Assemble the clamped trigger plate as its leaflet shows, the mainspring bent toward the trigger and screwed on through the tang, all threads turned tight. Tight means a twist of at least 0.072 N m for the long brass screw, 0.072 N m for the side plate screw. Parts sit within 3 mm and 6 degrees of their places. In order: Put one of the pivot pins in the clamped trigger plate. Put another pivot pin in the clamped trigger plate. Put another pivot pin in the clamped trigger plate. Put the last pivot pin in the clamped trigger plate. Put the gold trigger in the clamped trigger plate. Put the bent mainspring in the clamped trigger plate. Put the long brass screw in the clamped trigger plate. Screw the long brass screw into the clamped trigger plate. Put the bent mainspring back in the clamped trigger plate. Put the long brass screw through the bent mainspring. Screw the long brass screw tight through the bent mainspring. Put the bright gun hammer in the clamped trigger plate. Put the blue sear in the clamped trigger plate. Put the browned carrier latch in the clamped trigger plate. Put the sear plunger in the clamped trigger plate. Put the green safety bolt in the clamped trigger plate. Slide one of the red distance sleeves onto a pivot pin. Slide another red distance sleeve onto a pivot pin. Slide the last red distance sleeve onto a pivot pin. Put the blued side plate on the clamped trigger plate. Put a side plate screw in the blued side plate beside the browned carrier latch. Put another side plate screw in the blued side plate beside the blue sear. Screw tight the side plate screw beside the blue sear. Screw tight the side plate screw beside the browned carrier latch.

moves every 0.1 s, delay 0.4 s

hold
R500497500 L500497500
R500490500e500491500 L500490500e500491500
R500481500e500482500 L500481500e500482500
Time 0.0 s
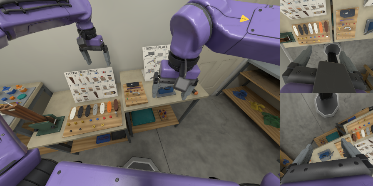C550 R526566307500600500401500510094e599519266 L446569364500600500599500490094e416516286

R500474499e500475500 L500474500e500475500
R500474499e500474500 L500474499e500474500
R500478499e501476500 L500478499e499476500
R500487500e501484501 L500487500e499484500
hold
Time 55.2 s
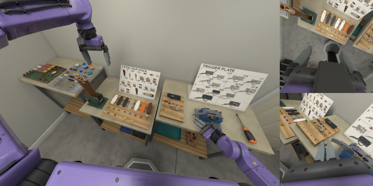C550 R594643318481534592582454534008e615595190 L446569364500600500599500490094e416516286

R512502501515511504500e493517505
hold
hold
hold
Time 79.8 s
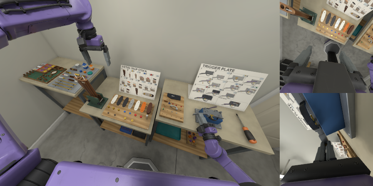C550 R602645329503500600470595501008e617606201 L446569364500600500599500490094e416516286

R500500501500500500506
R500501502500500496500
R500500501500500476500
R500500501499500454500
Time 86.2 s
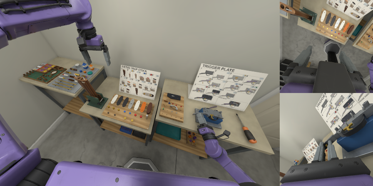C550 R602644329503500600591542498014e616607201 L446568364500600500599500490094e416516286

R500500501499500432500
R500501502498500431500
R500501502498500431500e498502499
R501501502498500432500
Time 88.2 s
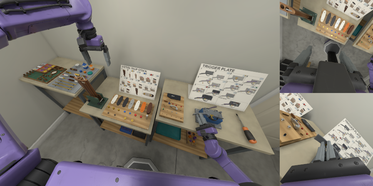C550 R602645329502500600578437498008e615608200 L446569364500600500599500490094e416516286

R500500501501500568500
R500500501501500568500
R500500502501500568500e502499502
R500500502502501568500
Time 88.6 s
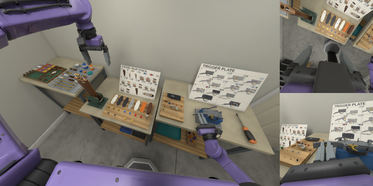C550 R602645329503500600600504497008e616607200 L446569364500600500599500490094e416516286

R500500502502501568500
R500500502501500568500
R500500502501500568500e503497502
R500500502501500564500
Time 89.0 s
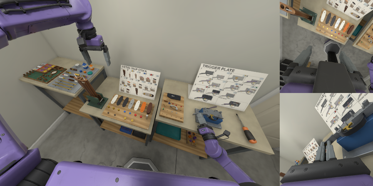C550 R602645329503500600557582499008e616606201 L446569364500600500599500490094e416516286

R500500502501500545500
R500500502501500524500
hold
hold
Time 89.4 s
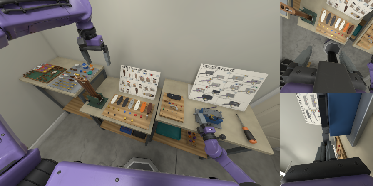C550 R602645329503500600490599500008e617606201 L446569364500600500599500490094e416516286

hold
R500500502500500499510
R500500502500500499506
hold
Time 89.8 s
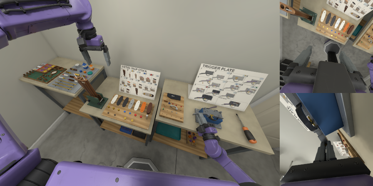C550 R602645329503500600469595501008e617606201 L446569364500600500599500490094e416516286

hold
R500500502500500496500
R500500502499500477500
R500500502499501455500
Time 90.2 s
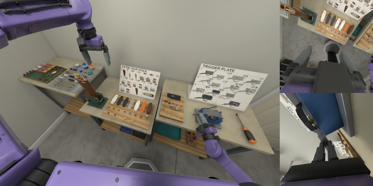C550 R602645329503500600469595501014e617606201 L446569364500600500599500490094e416516286

R500501501499501439500
R500500501499500433500e500501500
R501501501498500431500
R500501502498500431500
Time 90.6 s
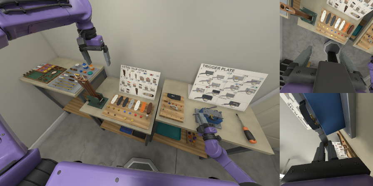C550 R602645329503500600500600500014e617606201 L446569364500600500599500490094e416516286

R500501502498501432500e499501501
R499501502498501432500
R500501502498500432500
R500501502498500432500
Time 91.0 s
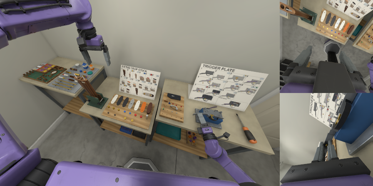C550 R602644329503500600574568498014e616606201 L446568364500600500599500490094e415516286

R501501502498500432500
R501501502498500432500
R500501502498500431500e498503499
R500501502498500431500
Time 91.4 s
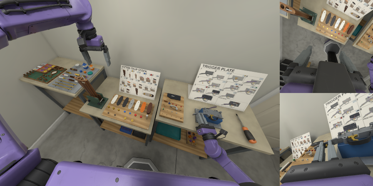C550 R603645329503500600600492497014e616607201 L446569364500600500599500490094e416516286

R500501502499500432500
R501501502499501432500e497504499
R501501502499501432500
R501500502498501435486
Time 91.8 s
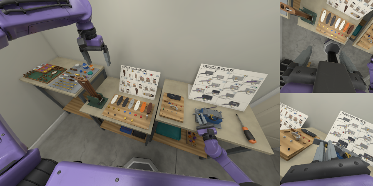C550 R602645329502500600562422498014e615607200 L446569364500600500599500490094e416516286

R501500502498500454500
R501500502499500476500
hold
R500501501500500503500
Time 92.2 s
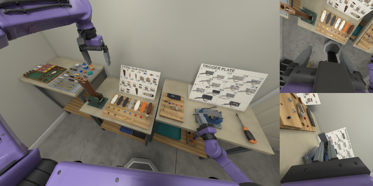C550 R602645329503500600488401500008e614609200 L446569364500600500599500490094e416516286

R500501501500500523500
R500501501501500545500
R500500501501500561500
R500500501502500567500
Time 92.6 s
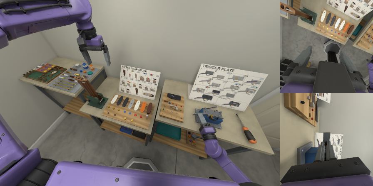C550 R602645329503500600478402500008e614609199 L446569364500600500599500490094e416516286

R500499501502500569500e505497504
R500500502502500569500
R500500502501500569500
R500500502501500569500
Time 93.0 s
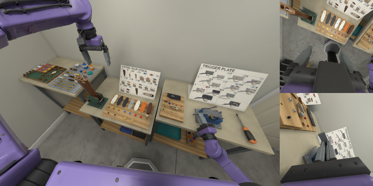C550 R602645329503500600536407499008e614608199 L446569364500600500599500490094e416516286

R500500502501500569500
R500500501501500568500e502498502
R500500501501500568500
R500500501502500568500
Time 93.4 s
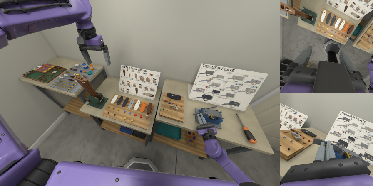C550 R602644329503500600596474497008e616607201 L446568364500600500599500490094e416516286

R500500501502500568500
R499500502502500568500
R499500502501500568500
R499500502501500568500e502498502
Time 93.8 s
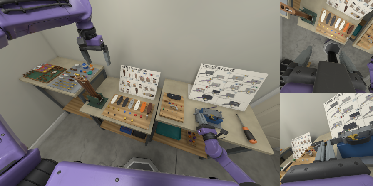C550 R602645329503500600585553498008e616606201 L446568364500600500599500490094e416516286

R500499502501500568500
R500500501501500564500
R500500501501500545500
R500500501501500523500
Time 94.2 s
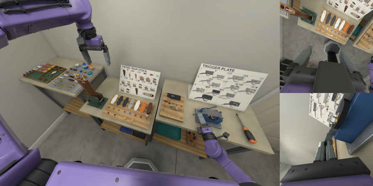C550 R602645329503500600519598500008e616607201 L446569364500600500599500490094e416516286

R500499501500500508500
hold
hold
R499500502500500499510
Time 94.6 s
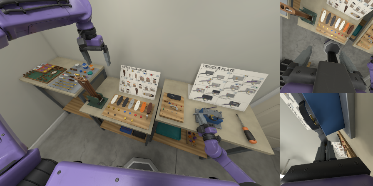C550 R602645329503500600470595501008e617606201 L446569364500600500599500490094e416516286

R499500502500500499506
R500501502500500496500
R500500501500500477500
R500500501499501455500e500501500
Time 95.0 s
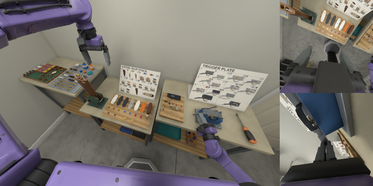C550 R602645329503500600469595501018e617606201 L446569364500600500599500490094e416516286

R500500501499501438500
R501500501499501433500
R501501501498500431500
R500501501498500432500
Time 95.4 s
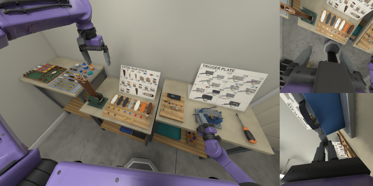C550 R602644329503500600500600500014e617606201 L446569364500600500599500490094e416516286

R499501502498500432500
R500500502498500432500
R500501502498500431500e499501500
R501501502498501431500
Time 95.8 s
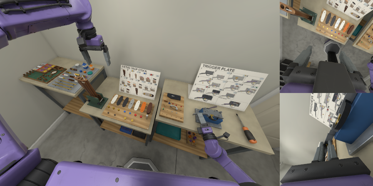C550 R602644329503500600573568498014e617606201 L446568364500600500599500490094e416516286

R500501502499500432500
R501501502499500432500e499502500
R500501502498500432500
R500501502498501435486
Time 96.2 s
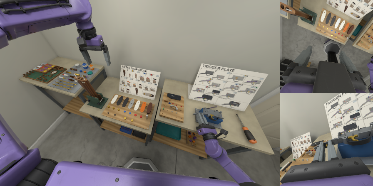C550 R602644329503500600600492497014e616607201 L446569364500600500599500490094e416516286

R500501502499501454500e499502500
hold
hold
R501501502499500503500
